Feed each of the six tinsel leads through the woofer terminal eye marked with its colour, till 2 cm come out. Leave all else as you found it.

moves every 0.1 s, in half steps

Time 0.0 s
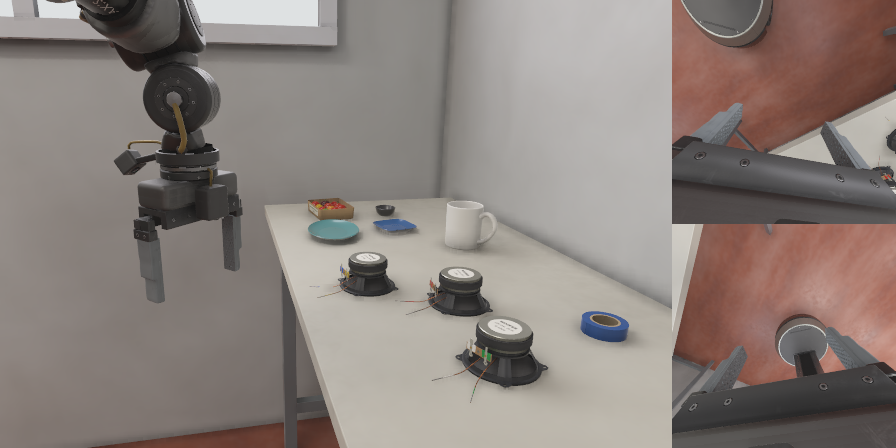C516 R449536290500600500446500416110e383452274 L459560392500600500554500584110e445471336

L500500500500500500460
L501500503500502500460
L503500505500508500460e500490506
L506500508500516500460e500478515
L508500513501526498460e500476519
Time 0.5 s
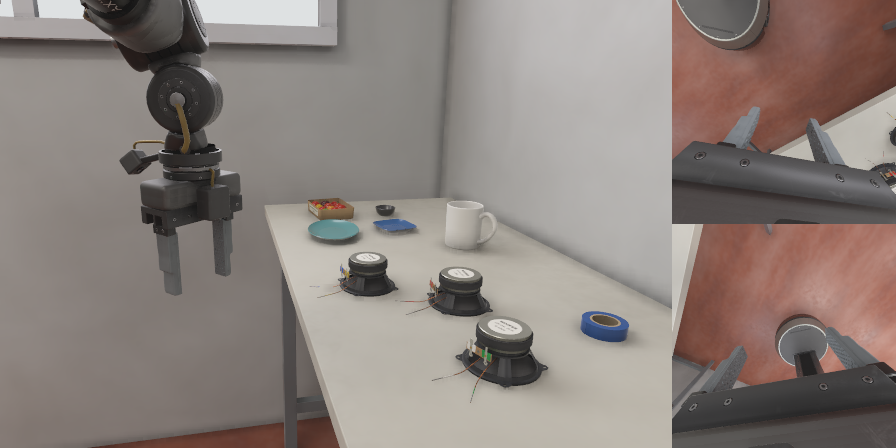C516 R449536290500600500446500416110e383452274 L460560393500600500559500580058e445469337

L511502518501538498460e508486521
L514504523501548498460
L519504527503558499463
L523504532503568499500
L525504535503576499500
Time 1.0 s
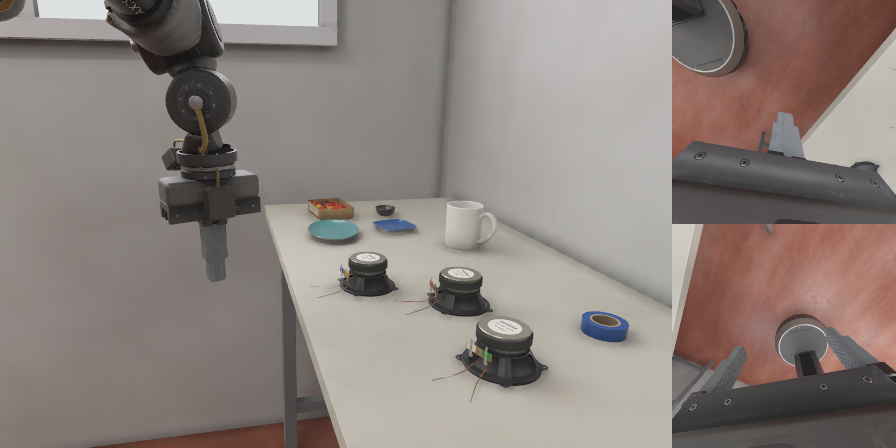C516 R449536290500600500446500416110e383452274 L464560399501600501589498546000e448468343

L525506539503582499500
L529506542504590499500
L532508546505596497509e527506540
L533506548505602497500
L533508550504606499500
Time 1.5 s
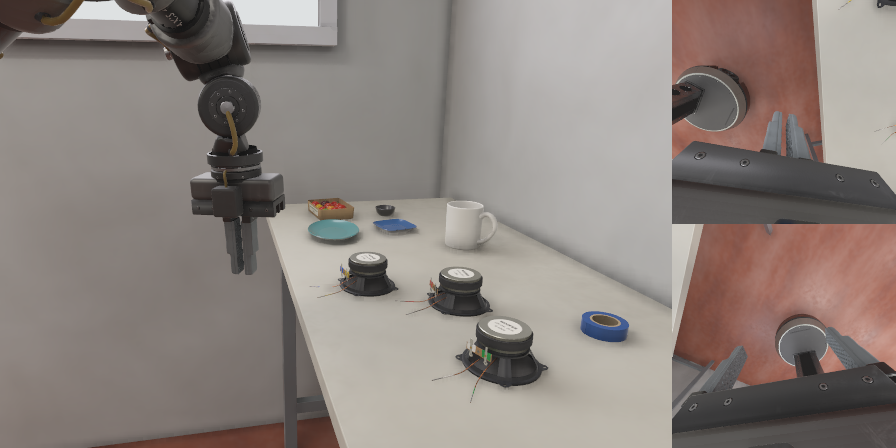C516 R449536290500600500446500416110e383452274 L471562409503600502598497479008e455470352

L533508550506610500500
L534510551506612500500
L534510551509616499500
L536510551509620499500
L534510551508620500500
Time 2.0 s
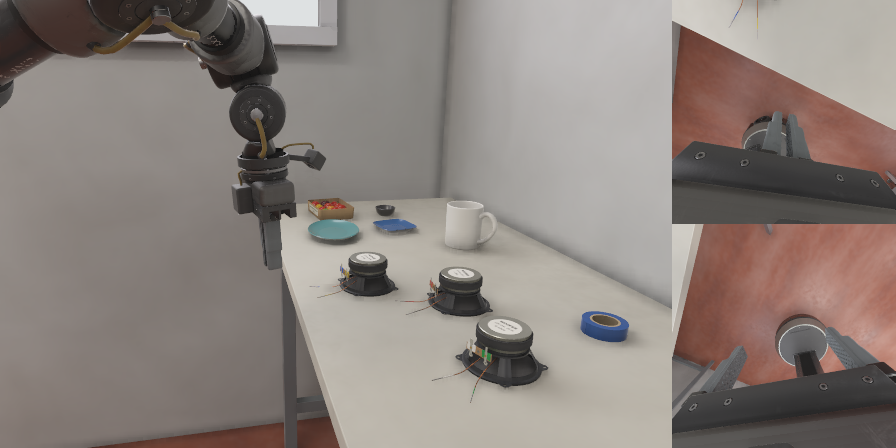C516 R449536290500600500446500416110e383452274 L480565422506600504532502405008e462475362

L534510552508620500500e519508552
L534512551510618501500e514498555
L533512548510618501500e514504550
L531512547510616501500
L529512547511614504500e516520543
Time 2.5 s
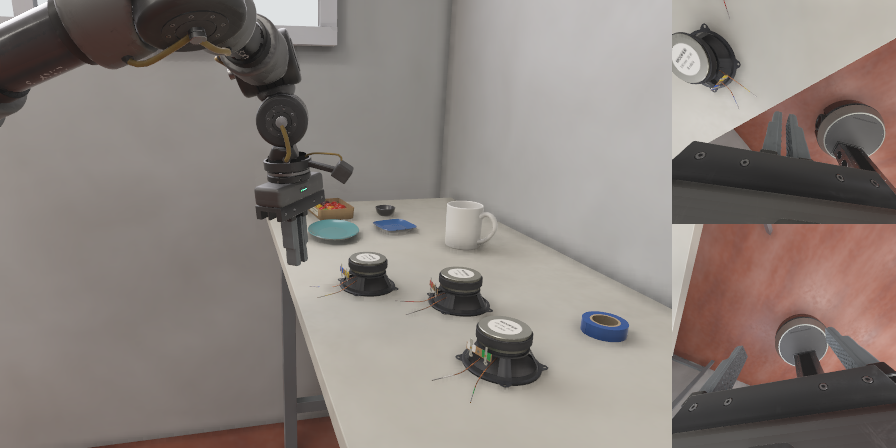C516 R449536290500600500446500416110e383452274 L488567434508600505440508420008e466478374

L529514542511610504500e512510543
L528514538511606504500e511514537
L525514535510600501500
L521514532510594501500
L519514527510588503500e506512529
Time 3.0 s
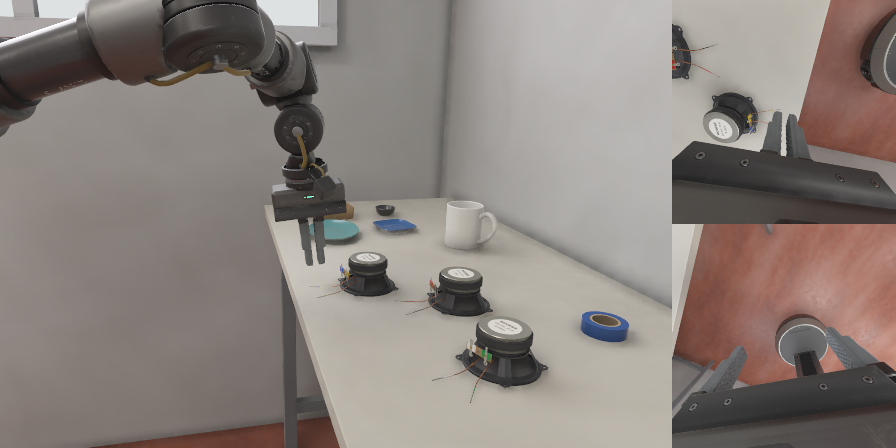C516 R449536290500600500446500416110e383452274 L494571443510599506401510492008e469483383

L516514524510582503500e504506528
L513516519508578502500e505514523
R498498499 L509524518510574503500e510534514
L510532516510574503500e510536509
L510538514509574505500e507526517
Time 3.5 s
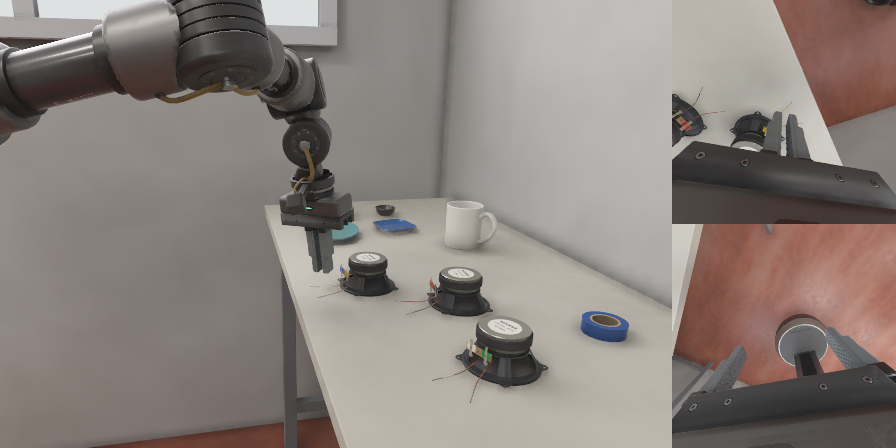C516 R449536290500600500446500416110e383452274 L497577447511599507416506553008e471488387

L508540513507572504500e507526519
L507540511508564502500e507532511
L503534509506552502500
L505526506506538502500
L503514503504522501500
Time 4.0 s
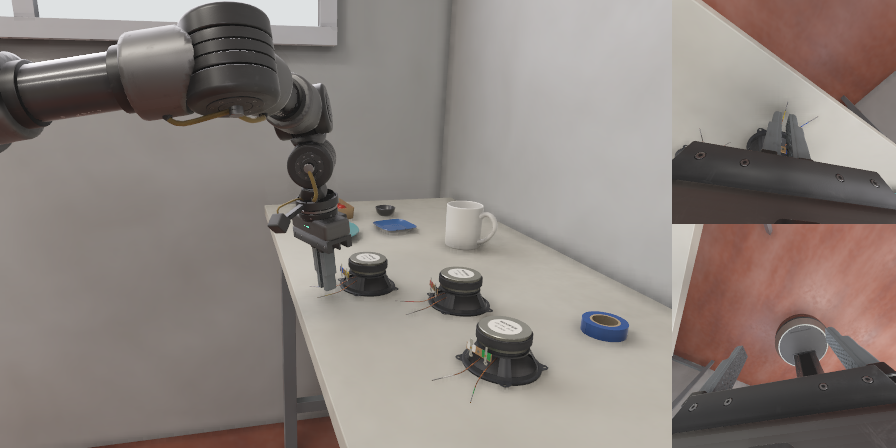C516 R449536290500600500446500416110e383452274 L498585450511599507446500584008e473495391

L500506500502510501500
L500500500500504500500
hold
L500500500
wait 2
L499502497
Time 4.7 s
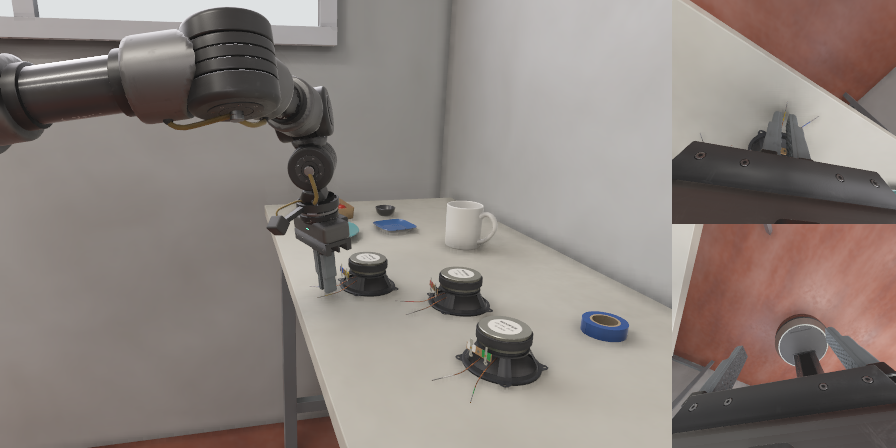C516 R449536290500600500446500416110e383452274 L498585450511599507449500586008e473496391

L499506497500498500500
L501510498
L500512500500498500500
L499512502500498500500
L499508502
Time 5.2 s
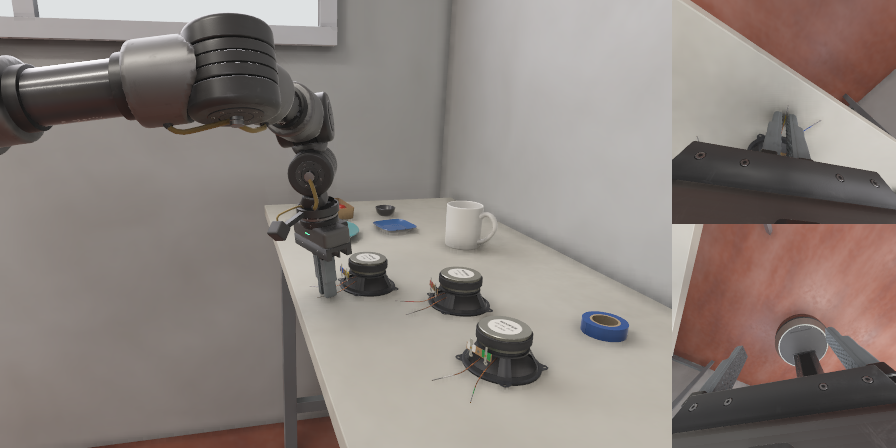C516 R449536290500600500446500416110e383452274 L498588449511599507448500585008e473498391

L500504500
hold
hold
L500502500500500500497
hold
hold
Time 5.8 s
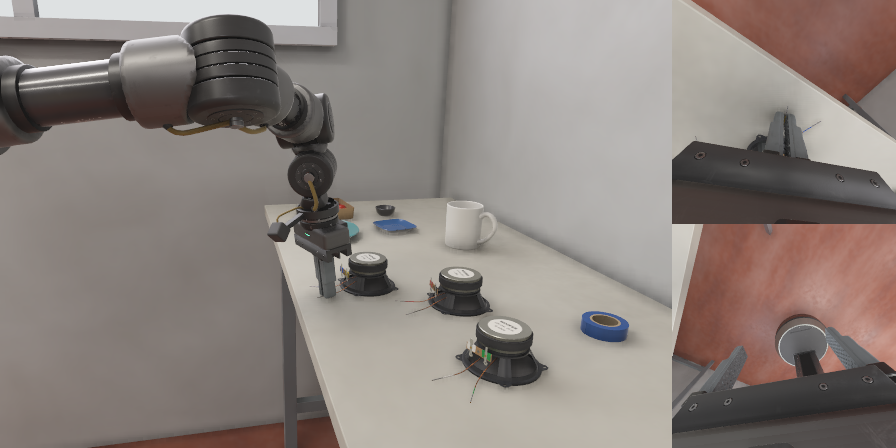C516 R449536290500600500446500416110e383452274 L498588450511599507448500585002e473498391

hold
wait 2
L502498501498492499500
L506494502498482499500
L508490502497468497500
L508486500495458496500
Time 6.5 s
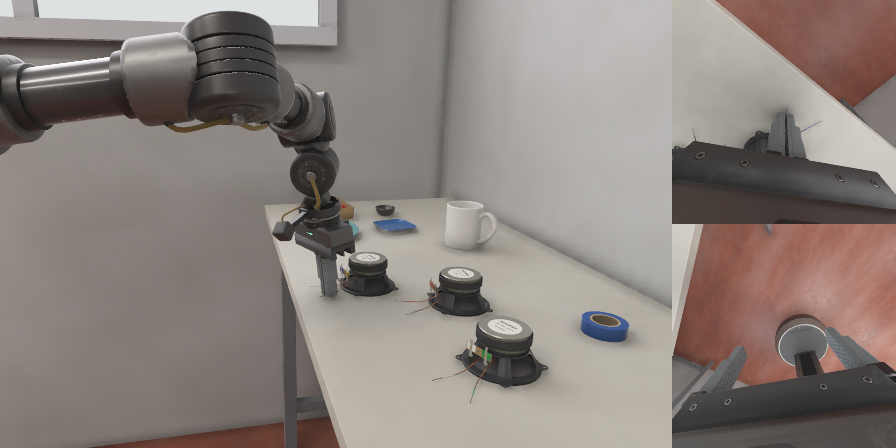C516 R449536290500600500446500416110e383452274 L499587450511599507439501579001e473497391

L508486500495448496500
L508488500492440498500
L506492500492428498500e494470513
L506494500490418497500e492464518
L507494498490410499500
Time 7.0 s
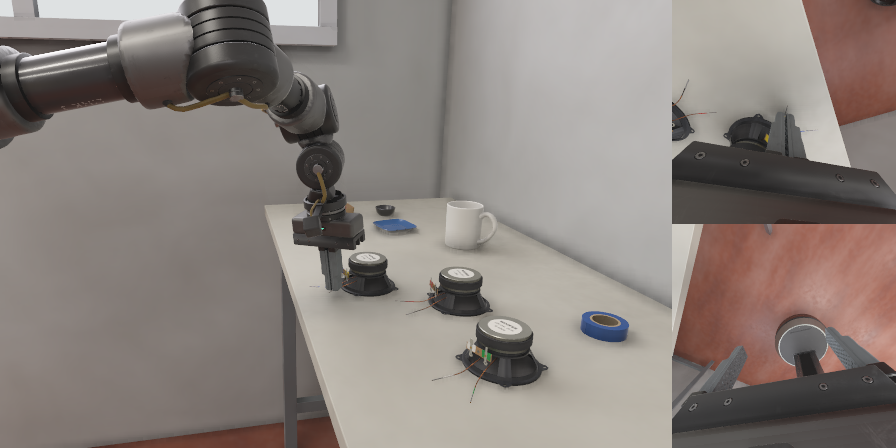C516 R449536290500600500446500416110e383452274 L501585450510599506407507537001e472491394

L507494498488404498500
L504494499488398498500
L504496499490396499500
L503496499491398501500
L503496499491400501500e489472530
